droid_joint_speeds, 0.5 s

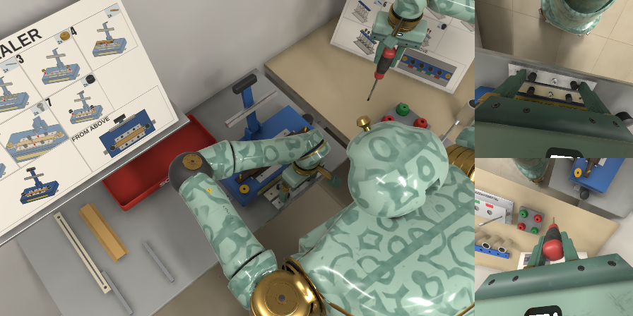R joints 154 61 -116 110 -106 129 -128, 410 -316 285, 0 0 -100, 78 63 0, 29. L joints 101 5 -102 114 -123 95 -93, 338 -37 18, 1 0 -100, -12 99 0, 104. Torso joints 267. Base. Camera 1 392 1096, 41 -27 -87, -55 -83 1

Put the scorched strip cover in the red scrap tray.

[0.00, 0.00, 0.00, 0.00, 0.00, 0.00, 0.00, 1.00, -0.06, 0.34, 0.32, 0.22, -0.04, -0.02, 0.67, 0.37, 0.000, 0.000, 0.000, 0.000]
